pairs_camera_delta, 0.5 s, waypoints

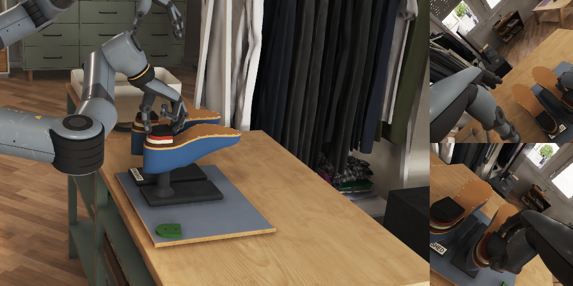R -129 -40 1543, -7 93 35, 91 -8 41, 47, tips 17 15 124, 26 78 125, 6 77 125, -13 42 58. L -151 -279 1622, -7 93 35, -96 3 -27, 96, tips 17 13 122, 29 -106 123, 6 -107 125, -18 -107 121. Camera 729, 7 -93 -36

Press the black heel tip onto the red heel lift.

R: position x=+10 y=+4 z=-36 rotation rx=+0.0 ry=+0.1 rz=+0.0 grip=-15 thumb thumb_x=+1 thumb_y=+7 thumb_z=+0 index index_x=+0 index_y=-3 index_z=+0 middle middle_x=+0 middle_y=-3 middle_z=-1 ring ring_x=+0 ring_y=-1 ring_z=+1 | L: position x=+0 y=+0 z=-1
